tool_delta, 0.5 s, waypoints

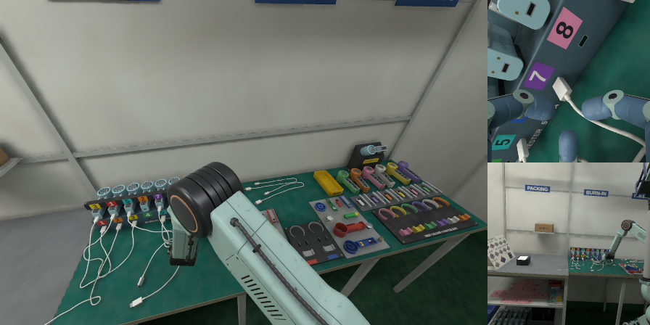R -231 688 515, -20 49 85, 13 87 -48, 28, tips 0 -22 132, 19 11 133, -19 11 132. Base. Camera 731, 0 59 81, 100 0 0

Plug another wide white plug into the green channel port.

R490494468493495490501t500500500i500500500m500500500 B500500500
